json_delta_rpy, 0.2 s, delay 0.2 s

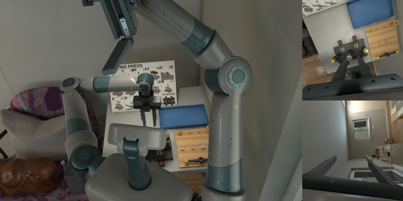R -3 -5 1904, -93 -35 8, 1 -25 -97, 128. L 515 263 1086, 0 0 -100, 40 -92 0, 40. Base. Camera -316 -307 2119, 63 41 -66, 49 -87 -7

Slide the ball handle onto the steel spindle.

{"right": {"position": {"x": 0.4, "y": -0.3, "z": 0.0}}, "left": {"position": {"x": 16.8, "y": -38.6, "z": -14.6}, "rotation": {"roll": 0.1, "pitch": -0.2, "yaw": 13.5}}}
